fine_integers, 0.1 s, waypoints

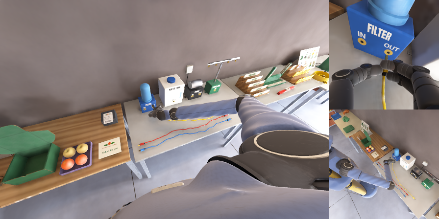R 806 -237 56, 76 -3 -64, 16 -96 24, 0, tips 0 -14 161, 15 1 157, -15 16 162. Base. Head -24 49. Camera 126 -38 889, 60 -26 -76, -41 -91 0
80557,-23680,5622,26912,3741,12453,12,0,-1399,16077,1517,93,15720,-1517,1632,16166,0,0,0,-4177,8560

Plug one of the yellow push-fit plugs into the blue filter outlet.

80718,-23612,5673,26948,3532,12225,28,0,-629,15651,1517,90,15714,-1517,124,15297,-3,59,2,-4171,8559
